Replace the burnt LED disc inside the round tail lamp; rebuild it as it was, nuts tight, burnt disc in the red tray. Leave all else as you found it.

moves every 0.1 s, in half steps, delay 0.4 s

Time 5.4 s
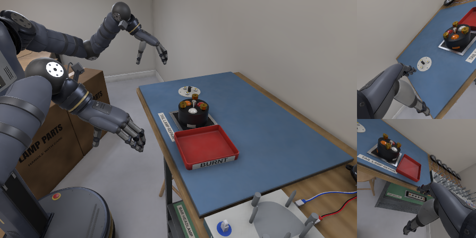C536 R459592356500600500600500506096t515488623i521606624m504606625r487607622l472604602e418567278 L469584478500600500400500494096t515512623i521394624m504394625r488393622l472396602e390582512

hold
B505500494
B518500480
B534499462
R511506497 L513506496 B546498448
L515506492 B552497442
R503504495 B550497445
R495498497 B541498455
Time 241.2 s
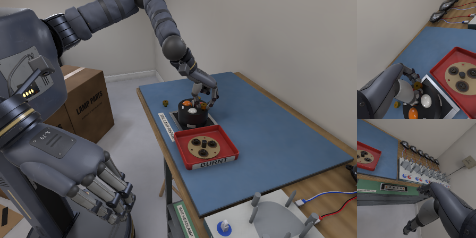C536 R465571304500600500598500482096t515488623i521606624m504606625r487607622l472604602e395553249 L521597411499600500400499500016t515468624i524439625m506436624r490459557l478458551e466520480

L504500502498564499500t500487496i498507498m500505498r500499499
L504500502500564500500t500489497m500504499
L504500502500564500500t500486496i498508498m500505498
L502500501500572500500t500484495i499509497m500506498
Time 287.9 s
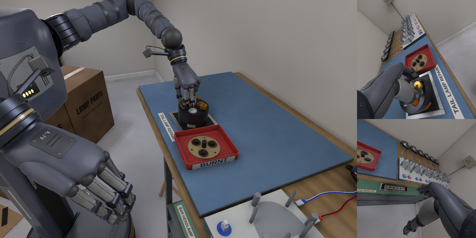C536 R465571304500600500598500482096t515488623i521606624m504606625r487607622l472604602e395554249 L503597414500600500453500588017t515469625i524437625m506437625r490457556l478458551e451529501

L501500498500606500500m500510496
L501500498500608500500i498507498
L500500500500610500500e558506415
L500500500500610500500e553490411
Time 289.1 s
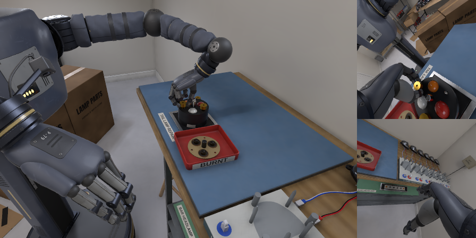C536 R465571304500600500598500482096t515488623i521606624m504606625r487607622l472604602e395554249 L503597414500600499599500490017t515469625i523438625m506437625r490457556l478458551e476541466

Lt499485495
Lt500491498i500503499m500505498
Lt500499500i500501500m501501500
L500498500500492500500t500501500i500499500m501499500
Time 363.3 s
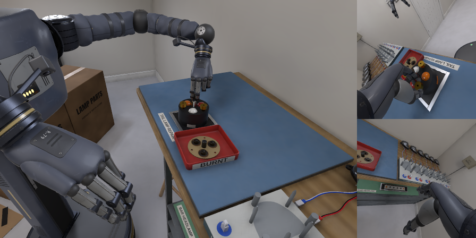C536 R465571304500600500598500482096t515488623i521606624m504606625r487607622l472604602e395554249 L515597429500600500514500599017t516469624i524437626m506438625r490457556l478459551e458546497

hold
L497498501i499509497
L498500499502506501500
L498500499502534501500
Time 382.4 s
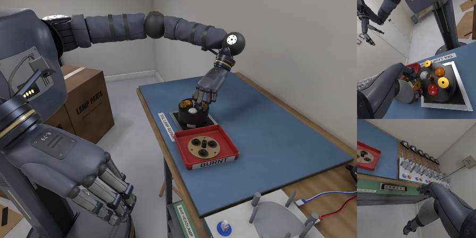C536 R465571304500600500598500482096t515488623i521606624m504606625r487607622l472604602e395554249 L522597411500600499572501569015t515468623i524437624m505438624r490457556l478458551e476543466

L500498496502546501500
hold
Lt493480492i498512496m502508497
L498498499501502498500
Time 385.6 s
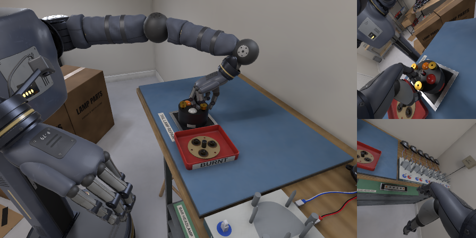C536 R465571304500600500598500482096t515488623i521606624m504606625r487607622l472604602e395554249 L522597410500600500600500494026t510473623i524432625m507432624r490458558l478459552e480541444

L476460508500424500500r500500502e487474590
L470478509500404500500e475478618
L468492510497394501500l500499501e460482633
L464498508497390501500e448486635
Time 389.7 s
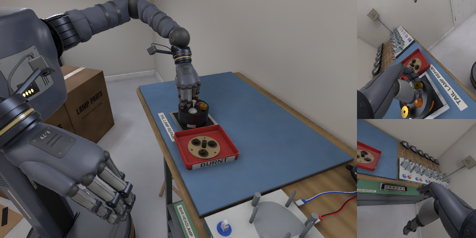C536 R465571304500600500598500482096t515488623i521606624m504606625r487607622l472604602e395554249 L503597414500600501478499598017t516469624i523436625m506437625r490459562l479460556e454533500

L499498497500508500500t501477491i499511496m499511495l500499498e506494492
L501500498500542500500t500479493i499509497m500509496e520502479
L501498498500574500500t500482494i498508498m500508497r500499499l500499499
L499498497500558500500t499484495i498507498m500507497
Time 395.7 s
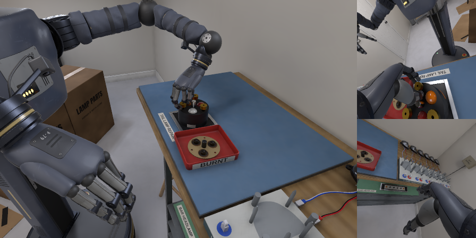C536 R465571304500600500598500482096t515488623i521606624m504606625r487607622l472604602e395554249 L503597414500600500568499573027t515474624i524433625m507432625r490459563l479461558e469535481

hold
Lt500496500i500503500m500504500
L500500500500502500500t500495500i500504500m500505500
L500500500i500504500m500505500
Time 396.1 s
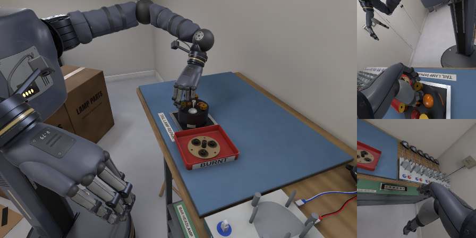C536 R465571304500600500598500482096t515488623i521606624m504606625r487607622l472604602e395554249 L503597414500600500551500586027t515474624i524433625m507432625r490459565l478461559e465535488

L500500500500502500500i499500500m499500500
L500500500500504500500t501487496i499504499m499504498r500500498l501500499
L500500500500506500500t502477492i499509497m499509496r500500497l501500497
L501500498500516500500t503474490i499511496m500511495e511496483
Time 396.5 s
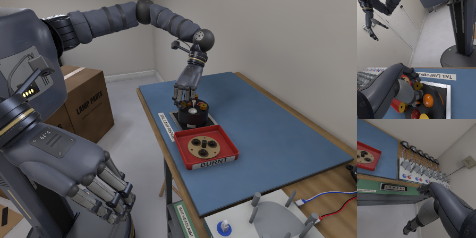C536 R465571304500600500598500482096t515488623i521606624m504606625r487607622l472604602e395554249 L503597414500600500552500585021t515471624i524436625m507436625r490459566l478461559e465535488

L499500497500532500500t503474490i499513496m500513495r500500497l501500497
L499498497500554500500r500500497
L499498497500564500500t502475490l501499498e532504447
L499500497500544500500t501476491i498510496m499511495r500499497l500500498
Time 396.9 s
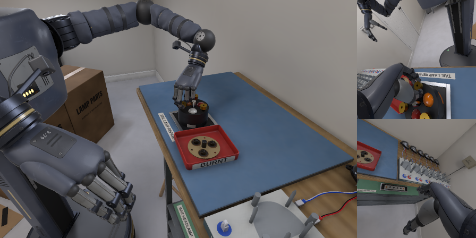C536 R465571304500600500598500482096t515488623i521606624m504606625r487607622l472604602e395554249 L503597414500600500555500583017t515468624i523437625m506437625r490459563l479461557e465535487

L499500497500518500500t500480493i498508497m499508496l500500498
Lt500483494i498507498m500507497r500499497l500500498
Lt500484495i499507498m500505498l500499498
L499500497500506500500t499485495i499506498r500499498
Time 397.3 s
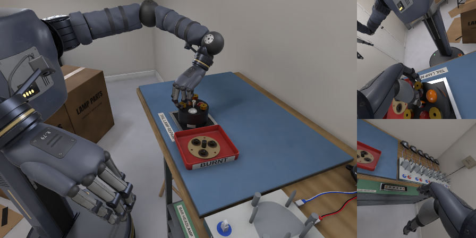C536 R465571304500600500598500482096t515488623i521606624m504606625r487607622l472604602e395554249 L503597414500600500582500557016t516469624i524438625m506438625r490460560l479460555e470536479

L499500497501542498500l500499499e515496467
L499500497501574498500i499507498r500499499l500499499
L499500497500558500500t500482494i499508497m500507497
Lt500480493i498510497m500509497
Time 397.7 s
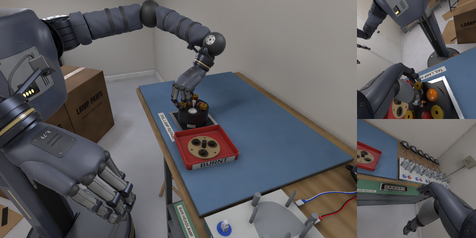C536 R465571304500600500598500482096t515488623i521606624m504606625r487607622l472604602e395554249 L503597414500600500584500554017t516469624i524437625m506438625r490458557l479460552e471536477

L498498499500504500500t500479493
Lt500478492i498511497
L498500499500506500500m500509496
L498500499500542500500t500479493i499510497m500508496e508490472
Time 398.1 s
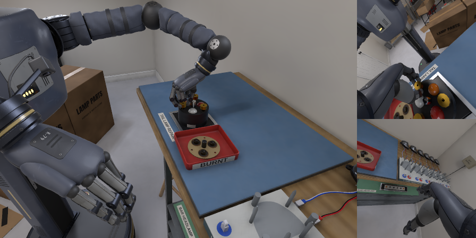C536 R465571304500600500598500482096t515488623i521606624m504606625r487607622l472604602e395554249 L503597414500600500598500519017t516469624i524437625m506438624r490457556l478459551e475536469

L498500499500574500500t499481494i499509497m500507497
L498500499503558499500t499482494
Lt499483495i499508498m500506498
L498500499500504500500t499484495i499507498m500505498
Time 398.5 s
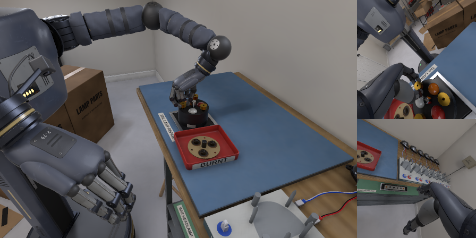C536 R465571304500600500598500482096t515488623i521606624m504606625r487607622l472604602e395554249 L503597414500600499599500514016t515469624i523437625m506438625r490457556l478459551e475536468

Lt499485495
L498500499500508500500t499491498i499504499m500502499
L498500499500544500500
L498500499500574500500t499489497i499505499m499504499e507490470
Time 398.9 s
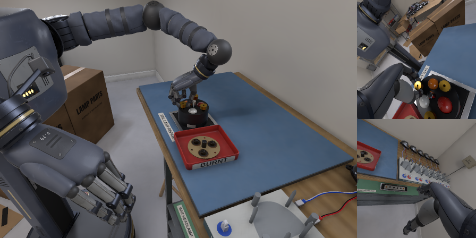C536 R465571304500600500598500482096t515488623i521606624m504606625r487607622l472604602e395554249 L503597414500600500598500481017t515469624i524437625m507438625r490457556l478459551e477535462

L498500499500556500500t499487496i499506498m499505498
L498500499500524500500m500504498
Li499507498m500504499
hold
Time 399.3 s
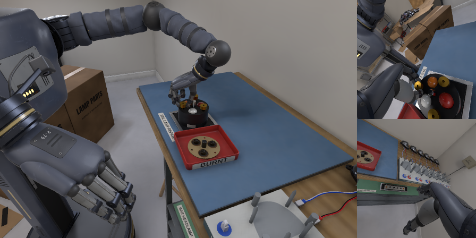C536 R465571304500600500598500482096t515488623i521606624m504606625r487607622l472604602e395554249 L503597414500600500592500461018t515470624i523437625m507437625r490457556l478459551e477535460

Lt500490498i499506499
L498500499500498500500t500496499i500502499m500501499
L500500500500494500500t500501500i500499500m500499500
L500500500500484500500t500502500i500498500m500497500
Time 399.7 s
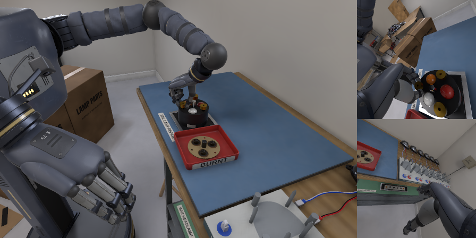C536 R465571304500600500598500482096t515488623i521606624m504606625r487607622l472604602e395554249 L503597413500600500584500445017t515469624i523437625m506438625r490457556l478459551e478533458

L499500502500466500500t500503500i500497500m500496500
L499500502500440500500i500497500e494504524
L501500503500418500500i500499500
L501500503500410500500
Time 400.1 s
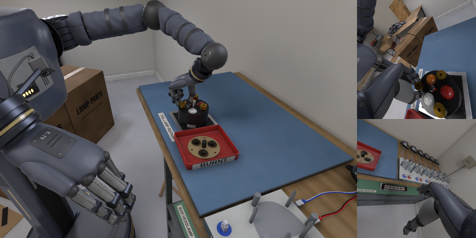C536 R465571304500600500598500482096t515488623i521606624m504606625r487607622l472604602e395554249 L503597413500600500585500448020t515471624i524436625m506437625r490457556l478459551e478534458

L500500504500408500500t500501500i500499500m500499500r500501504l501502502e479504561
L501498503500406500500i500499500l501502505
L500498500500406500500m500499500r500503504l500501504e467498573
L497500501500408500500r500501505l500501503
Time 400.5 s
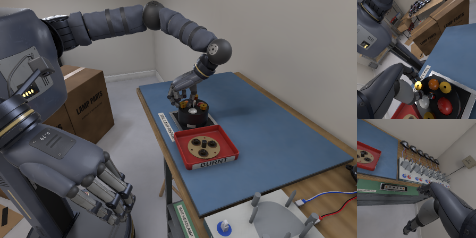C536 R465571304500600500598500482096t515488623i521606624m504606625r487607622l472604602e395554249 L503597413500600500600500494025t515473624i523433625m506434625r490457556l478459551e477535463

L499498502498410499500r500501505l500500502e458492573
L499498502498422499500r500499503
L497498501498440499500r500500502l501500502
L498500499500466500500
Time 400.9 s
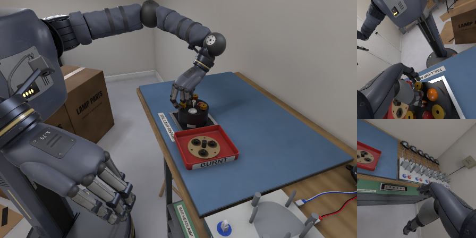C536 R465571304500600500598500482096t515488623i521606624m504606625r487607622l472604602e395554249 L503597414500600501581500559027t515474624i524432625m506432625r490460561l478460555e472536476

Ll500500502
hold
hold
Lt500495500i500504500m500504500
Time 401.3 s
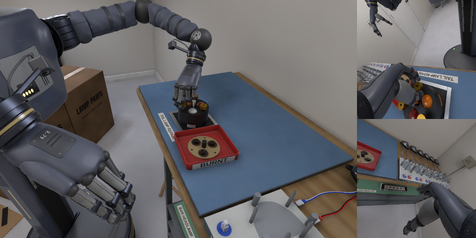C536 R465571304500600500598500482096t515488623i521606624m504606625r487607622l472604602e395554249 L503597414500600500541500591027t515474624i523432625m506432625r490460565l479461558e463534489

L499500502500502500500i500505500
Lm500504500
L500500500500502500500t501494498i500501499m500501499
L501500498500502500500t502484495i499505498m500505497r500500498l501500498
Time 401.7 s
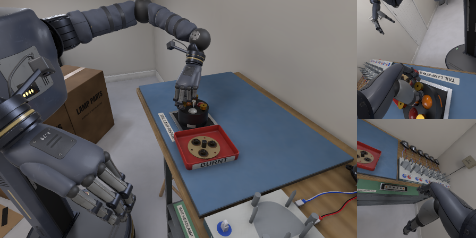C536 R465571304500600500598500482096t515488623i521606624m504606625r487607622l472604602e395554249 L503597414500600500539500592026t515474624i523432625m506432625r490460566l478461559e463534490

L501500498500506500500t503476491i499509497m499509496r500500497
L499500497500518500500t503475491i498511497m499510496l501499497
L499498497500532500500t502475490i498512496m499512495r500500497e517498475
L500498496500552500500t502475490i498513496m500511496r500500497l500500498
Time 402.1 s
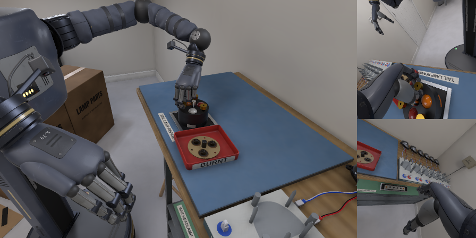C536 R465571304500600500598500482096t515488623i521606624m504606625r487607622l472604602e395554249 L503597414500600500540500591019t515470624i524436625m506436625r490460566l478461559e463534490

L500500496500566500500t501475490r500500497l500500498
L499498497500546500500m500508497r500500497l500500498e525502461
L497498501500518500500t496477492i499513496m500506498l500499498
Lt494480493i499512496m500504498r500499498l500499498
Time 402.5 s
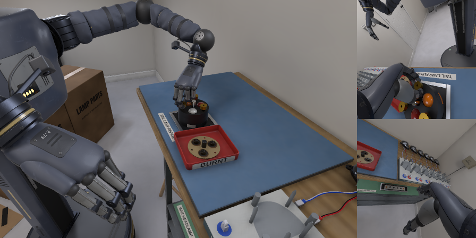C536 R465571304500600500598500482096t515488623i521606624m504606625r487607622l472604602e395554249 L503597414500600500555500583016t516468624i523437625m505438624r490460562l479460556e465535487

L497500501t493482494i499510497m501503499l500499498
Lt495488496i499506498m501502499
Lt499496499i500502500m500501500l500500501
L498500499500500500500t501501500i500499500m499500500r500501501
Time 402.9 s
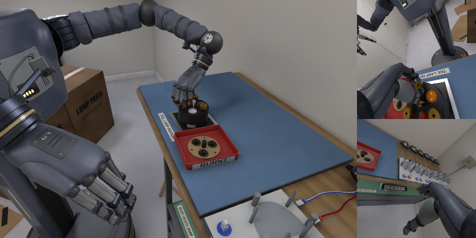C536 R465571304500600500598500482096t515488623i521606624m504606625r487607622l472604602e395554249 L504597414500600500575500566015t520468624i523436625m505440624r491460559l479459553e469535480

Lt501502500i500498500m500498500
Lt500502500i500497500m500497500
Lt500503500i500496500m500495500
Lt497505500i500498500m500495501r500500503l500500502
Lt496504500i500499500m501496501r500500504
L499492502t496506500i500496500m501493501r500500503l501502503
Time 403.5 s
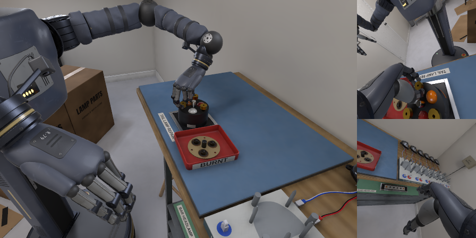C536 R465571304500600500598500482096t515488623i521606624m504606625r487607622l472604602e395554249 L503597414500600500575500566019t520471624i524434625m505439624r491460558l478459553e469535480

L499476502m501494500r500500502l501502503
L502460514500490500500r500500502l500500502
L506450541500468500500l500500502e468476544
L510448571500448500500r499500502l500500502e448478570
